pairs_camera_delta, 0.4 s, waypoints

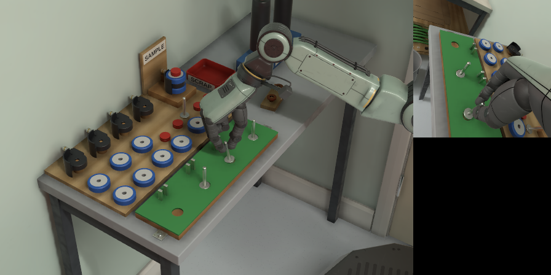R 43 15 1543, 7 75 66, -96 22 -16, 0, tips 19 44 148, 23 65 150, 8 54 76, -13 51 67. Base. Camera 1071, 0 -77 -64

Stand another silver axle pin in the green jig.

position x=+8 y=+0 z=+3 rotation rx=-2.3 ry=-5.0 rz=+6.5 grip=+1 thumb thumb_x=+3 thumb_y=+12 thumb_z=-4 index index_x=+2 index_y=-13 index_z=-5 middle middle_x=+0 middle_y=+0 middle_z=+0 ring ring_x=+0 ring_y=+0 ring_z=+0 | base forward=+0 left=+0 turn_left=+0.0
